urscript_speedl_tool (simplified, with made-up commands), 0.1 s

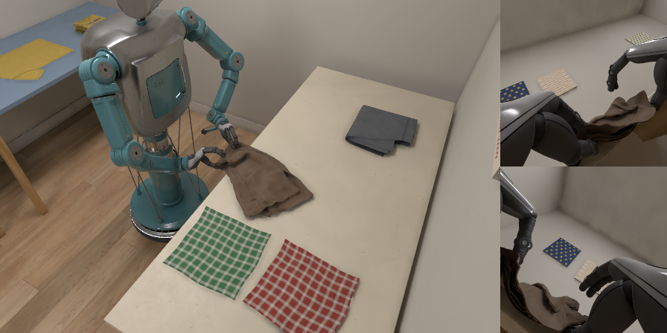R -115 1048 1085, 95 18 -23, 18 -98 -4, 62, tips 15 8 124, 21 85 125, 4 85 125. L -65 1066 1194, 42 51 -75, -25 86 44, 2, tips 16 -37 125, 22 -53 126, 6 -54 126. Base. Camera 1852, 0 71 71, 100 0 0

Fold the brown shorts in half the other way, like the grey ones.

right: speedl(in_tool([-0.002, -0.015, 0.003, 0.06, 0.00, 0.00]), a=5)
right: rq_move(115)
right: set_thumb([0.001, 0.012, 0.000])
right: set_index([0.000, -0.011, 0.000])
right: set_middle([0.000, -0.012, 0.000])
left: speedl(in_tool([0.000, 0.000, 0.000, 0.00, 0.00, 0.00]), a=5)
left: rq_move(255)
left: set_thumb([0.000, 0.000, 0.000])
left: set_index([0.000, 0.000, 0.000])
left: set_middle([0.000, 0.000, 0.000])
set_base([0.000, 0.000, 0.00])
